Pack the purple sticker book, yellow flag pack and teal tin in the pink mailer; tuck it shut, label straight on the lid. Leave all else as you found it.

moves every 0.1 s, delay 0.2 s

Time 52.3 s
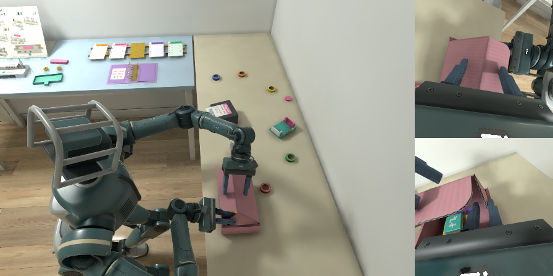C551 R521749354593538500498505400018e481719281 L522734371489580442402482495066e477716451

R498498468499498518500
R515501473499493511500
R525502484499487504500
R532504491499483501500
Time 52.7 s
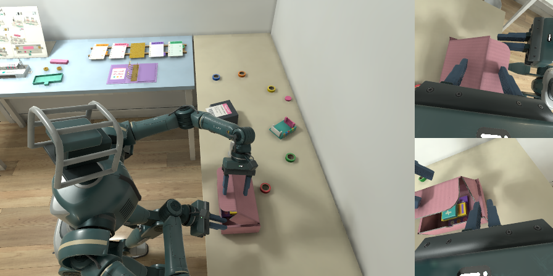C551 R514746347583556502498505400014e475712272 L522734371489580441402482495066e477716451

R534504491499481501497
R533505492498480501500
R531505493498479500500e484503484
R528506496499479500500e489500490
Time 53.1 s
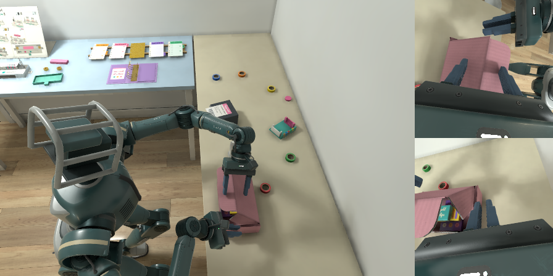C551 R528747341577560521524504403011e465715259 L522734371489580442402483495066e477716451

R526507497499480500500
R523508499499480500500
R522507500498479500500 L501501500
R519508502498479500500 L500502500
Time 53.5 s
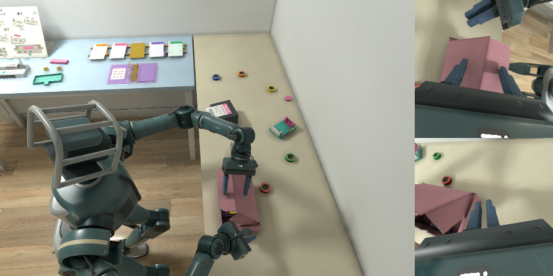C551 R539750339568561541550502414011e460716254 L522734371489580442402483495066e477716451

R517508503498479500500 L499502500500500499500
R515509504499480500500 L498503500500500498500
R513509505499480500500 L498503500
R511510507498479501500 L498503499501500498500
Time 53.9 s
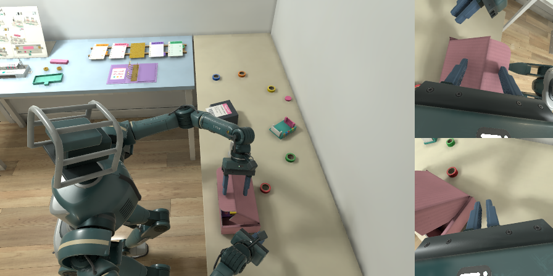C551 R547753339553562557573500432011e462717256 L522734371490580441402483495066e477716451

R510510508498479500500 L498502499
R508510510499479500500 L498502500
R506511510499479500500 L498502500500500499500
R505511511499480500500
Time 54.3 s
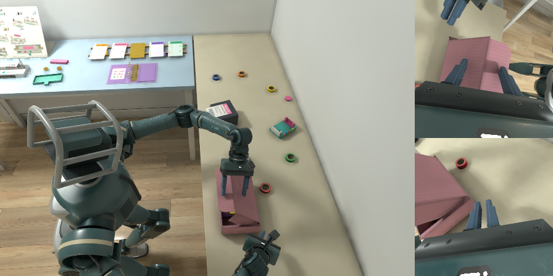C551 R552757342534564569590500456011e469723263 L521735371491581442401485494066e477717452

R504512511498480500500
R504512512498480500500 L500501500
R503511512498481500500
R501510511499484500500
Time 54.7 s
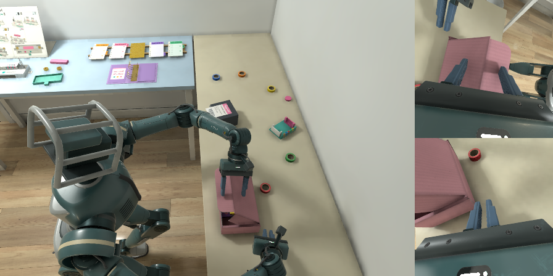C551 R554762347512566574599500484011e477728274 L521735371492581442401486494066e476717453

R501508508499488500500
R501505504
R501501501500498500500
hold
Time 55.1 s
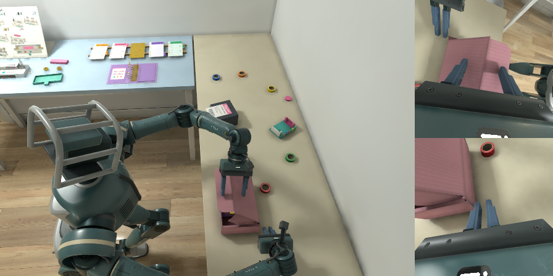C551 R554766351496567574600500505011e484729288 L521735371492581442401486494066e476717453

hold
R499503508500501500503
R497505515
R494507520499501500495
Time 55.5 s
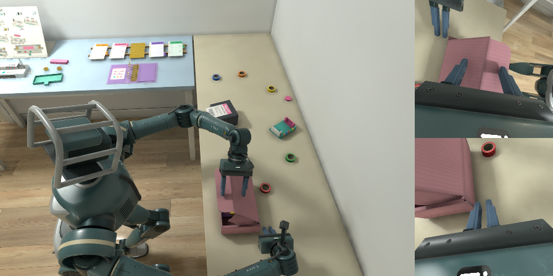C551 R554766351496567574600500505012e484729290 L521735371492581442401486494066e476717453

R493506520 L500501500
R494503514 L501504500500500498500
R495501508 L501508500500501497500
L503511500500501496500
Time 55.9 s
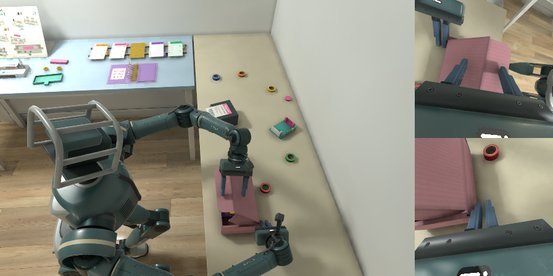C551 R552768359497567574600500504008e484730291 L521735371492581442401486494066e476717453

L505512500501500495500
L507513501
L507514501500500497500
L506516501500500497500
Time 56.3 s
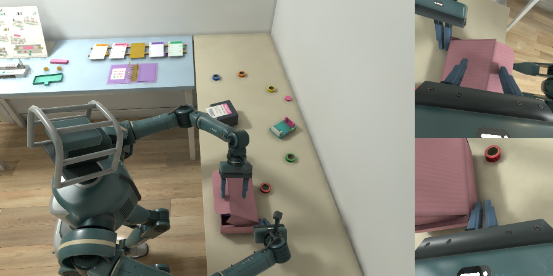C551 R551768360497567574600500504008e484731290 L522739371496581442400491495067e476719454

L504515500501499496500
L503510500
hold
hold
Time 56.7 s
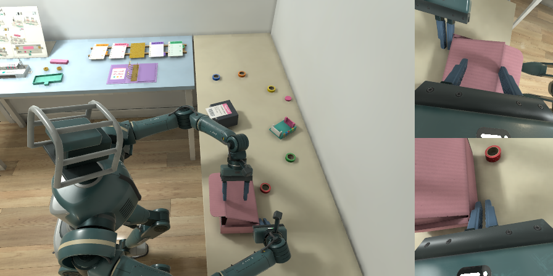C551 R551768360497567574600500504008e484731290 L523744371499582443400495495066e476721455

L500501500
R501498500501501500516 L500500500500500500500
R508486499 L501498500499501504500
R513473497501503499500 L503496500499502508500
R510462491501510498500 L503495500499502511500
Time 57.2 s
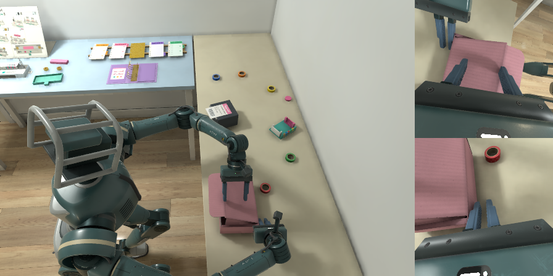C551 R552767360497567574600500503017e484731290 L523745371498582442400494495066e476722456

R502459483501516498500 L501493499500501511500
R497460480502518497500e482480453 L499487499
R495467482503518497500 L497481499500500502500
R493475483503519497500 L497478500
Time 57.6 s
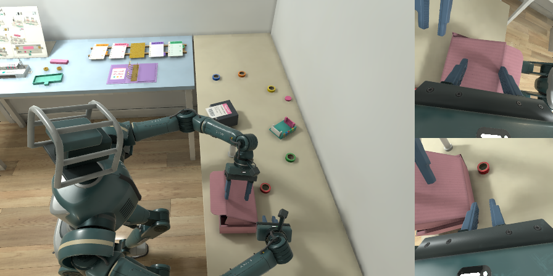C551 R554752355510566575599498488024e482725284 L524742371485580442402479497066e478721450

R492482484503519497500 L497477500
R491487485503518497500 L499477500
R490493486503518498500 L499480500
R488498487503518498500 L499488499
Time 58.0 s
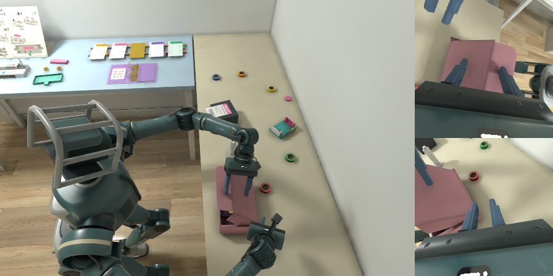C551 R552742348534561571592494462024e473718268 L523733371485580442402479497066e478716448

R487502488502518498500
R486505490502519497500 L500500500
R485507492503519497500
R482509493503518498500
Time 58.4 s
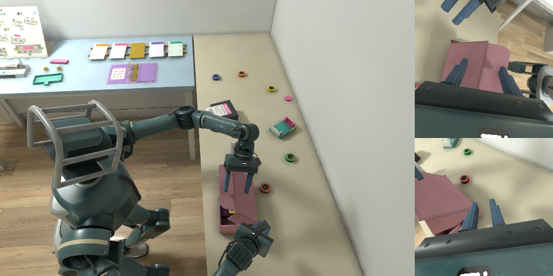C551 R547741343553558562579493439024e464715258 L523729371485580442402479497066e478713447

R481510494503518498500e490501492 L500500500
R481511495503519497500
R481511496503519497500
R480509499503519497500
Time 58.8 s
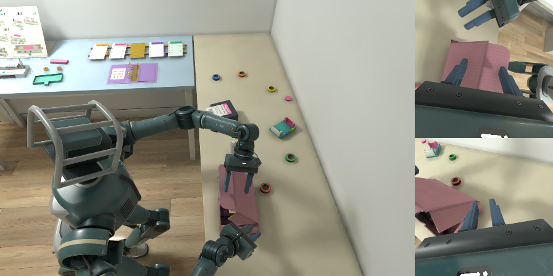C551 R539746340570553548561492421024e458714253 L523729371485580442402479497066e478713447

R478508500503519497500
R476506503503519497500
R474504504504519497500e519507517
R473501506503518497500e524503524
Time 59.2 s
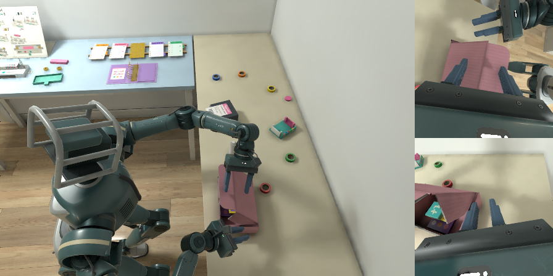C551 R530750340583548529537494407024e459718253 L523729371485580442402479497066e478713447

R473499506503518497500e527502528
R477498506502515498500
R483496505502512498500
R490497503
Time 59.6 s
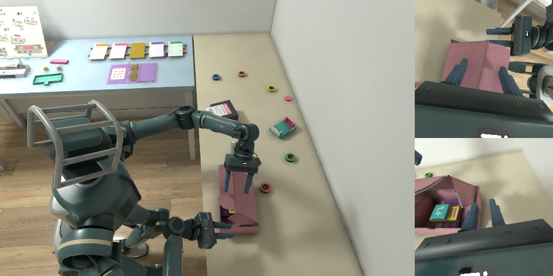C551 R519750343590543510512497401024e468721261 L523729371485580442402479497066e478713447

hold
hold
hold
hold
hold
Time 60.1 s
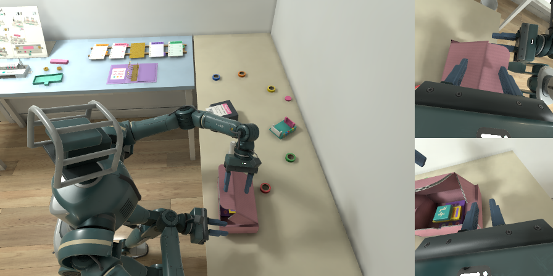C551 R515749344591542503505498400024e473721268 L523729371485580442402479497066e478713447

R498501511500501498500
R496502521500502496500e519498530
R499504524500501496500e518492533
R505503518500501496500e513485524
R514505510e506486514
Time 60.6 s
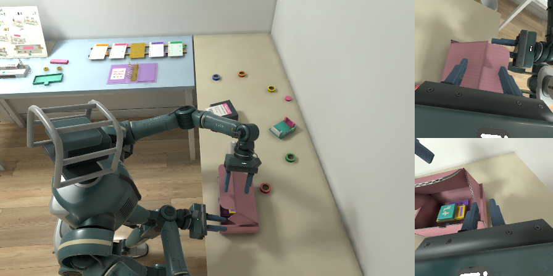C551 R514749349592540502503498400024e477721274 L523729371485580442402479497066e478713447

R520507505e502491505
R522510501
R520507501500500500476
R513505501
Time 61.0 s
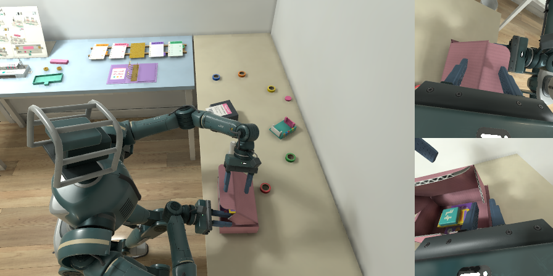C551 R521752354593536501502498400024e481717281 L523729371485580442402479497066e478713447

R506502501
R501501500501500500500
R500501501501501500500
R500500501501501500500
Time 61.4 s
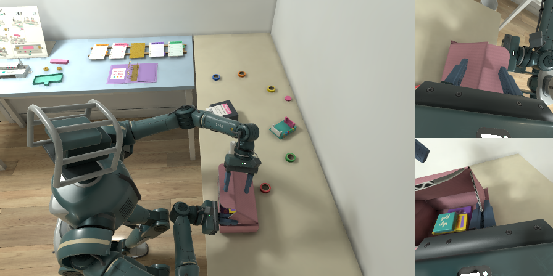C551 R525754354593536501502497400003e481717280 L523729371485580442402479497066e478713447

R500500500
hold
hold
L496505501500502498500
L493511501500503497500
